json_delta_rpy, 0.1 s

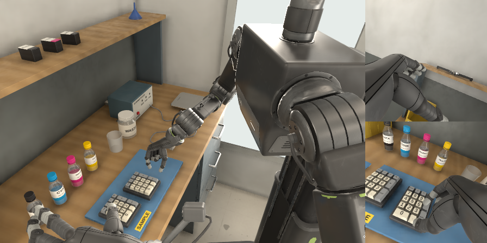R 360 -117 110, 12 39 -91, 88 -46 -8, 18, tips 13 18 105, 13 60 105, 6 37 62, -8 34 55, -18 33 50. L 446 283 423, 51 -82 -26, -82 -38 -42, 81, tips 13 10 103, 18 -89 104, 3 -89 105, -11 -90 102, -24 -88 86. Base. Camera 323 513 732, -7 -82 -57, -100 6 3

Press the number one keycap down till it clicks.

{"right": {"position": {"x": -2.1, "y": -3.7, "z": 6.1}, "grip": 0.21}}
